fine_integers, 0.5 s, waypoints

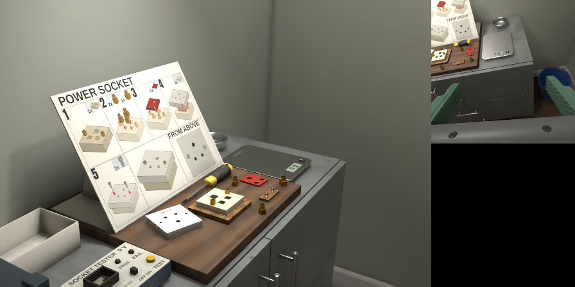R 369 -228 320, 81 32 -49, 30 -95 -12, 110. Camera -58 892 550, 72 -59 -36, -63 -78 1
36940,-22822,32037,-24930,-3058,-14219,11000

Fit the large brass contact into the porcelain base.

46956,-7492,34962,-24634,-6288,-12936,2401
